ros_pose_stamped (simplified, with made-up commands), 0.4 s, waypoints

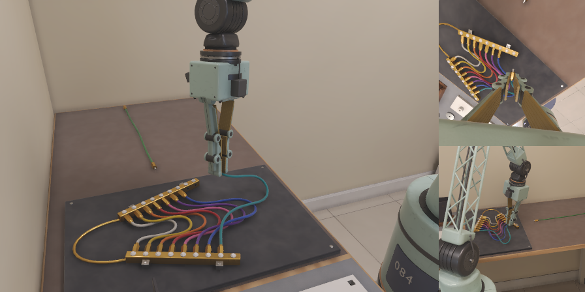R 501 -294 97, 7 19 -98, -83 -53 -16, 11. Base. Camera 751 384 547, -31 -82 -48, -94 34 2
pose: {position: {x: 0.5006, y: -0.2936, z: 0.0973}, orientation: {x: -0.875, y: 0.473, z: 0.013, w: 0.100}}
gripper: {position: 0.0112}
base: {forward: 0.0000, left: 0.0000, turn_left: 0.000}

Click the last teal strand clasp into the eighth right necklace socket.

pose: {position: {x: 0.5467, y: -0.2954, z: 0.0553}, orientation: {x: -0.829, y: 0.546, z: -0.004, w: 0.126}}
gripper: {position: 0.0000}
base: {forward: 0.0001, left: 0.0002, turn_left: 0.001}
